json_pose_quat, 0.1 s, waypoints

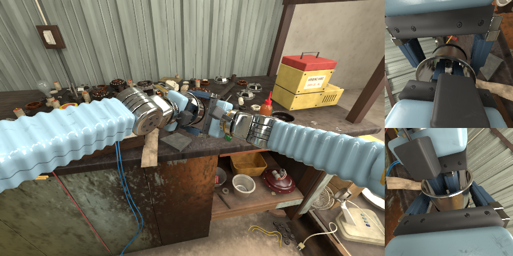R 498 -88 173, 73 68 -7, 38 -32 87, 94. L 511 -95 165, 70 -58 -42, -15 47 -87, 20. Camera 59 -17 417, 81 -15 -57, -18 -98 0
{"right": {"position": [0.498, -0.088, 0.173], "rotation": [0.104, 0.454, 0.574, 0.673], "gripper": 0.094}, "left": {"position": [0.511, -0.095, 0.165], "rotation": [0.293, -0.254, 0.805, -0.450], "gripper": 0.020}}

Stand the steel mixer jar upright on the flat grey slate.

{"right": {"position": [0.502, -0.082, 0.174], "rotation": [0.105, 0.455, 0.573, 0.674]}, "left": {"position": [0.511, -0.094, 0.166], "rotation": [0.288, -0.257, 0.803, -0.454], "gripper": 0.011}}
